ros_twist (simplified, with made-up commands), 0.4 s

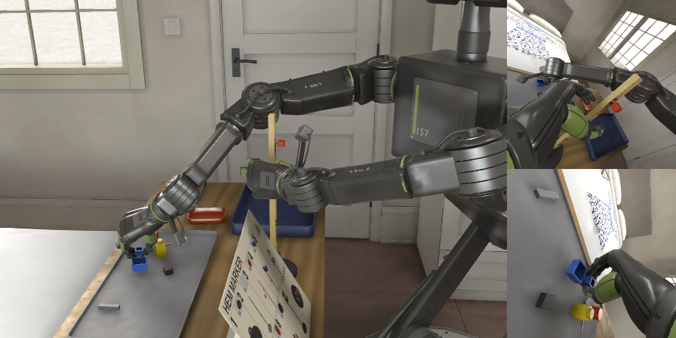R 640 -397 43, -19 -47 -86, 92 -38 0, 15, tips 15 30 124, 23 61 125, 6 60 125, -10 41 58, -21 40 53. L 404 -178 268, -70 -68 -23, -69 72 -1, 53, tips 15 -12 124, 24 -80 126, 6 -81 125, -10 -40 66, -22 -39 60. Base. Camera 1097 785 712, -52 -78 -35, -83 56 -3

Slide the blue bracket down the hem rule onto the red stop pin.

right_twist: {linear: {x: -0.094, y: 0.012, z: 0.140}, angular: {x: 0.11, y: -0.06, z: -0.54}}
right_gripper: {position: 0.001}
right_thumb: {thumb_x: 0.000, thumb_y: 0.000, thumb_z: 0.000}
right_index: {index_x: 0.000, index_y: 0.000, index_z: 0.000}
right_middle: {middle_x: 0.000, middle_y: 0.000, middle_z: 0.000}
right_ring: {ring_x: 0.000, ring_y: 0.001, ring_z: -0.003}
right_little: {little_x: -0.001, little_y: 0.002, little_z: -0.002}
left_twist: {linear: {x: 0.000, y: 0.000, z: 0.000}, angular: {x: 0.00, y: 0.00, z: 0.00}}
left_gripper: {position: 0.054}
left_thumb: {thumb_x: 0.000, thumb_y: 0.000, thumb_z: 0.000}
left_index: {index_x: 0.000, index_y: 0.000, index_z: 0.000}
left_middle: {middle_x: 0.000, middle_y: 0.000, middle_z: 0.000}
left_ring: {ring_x: 0.000, ring_y: 0.000, ring_z: 0.000}
left_little: {little_x: 0.000, little_y: 0.000, little_z: 0.000}
cmd_vel: {linear: {x: 0.000, y: 0.000}, angular: {z: 0.000}}
